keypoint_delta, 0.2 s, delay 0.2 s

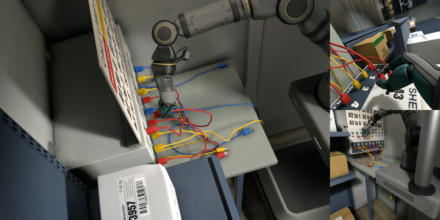R -141 784 487, -41 90 -13, 25 -2 -97, 4, tips 13 28 104, 13 51 105, 5 38 52. Base. Camera 1883, -14 84 53, 99 17 0

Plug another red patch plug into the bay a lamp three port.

R496502499499500495496500504t501512496i502490496m500500500 B500500500
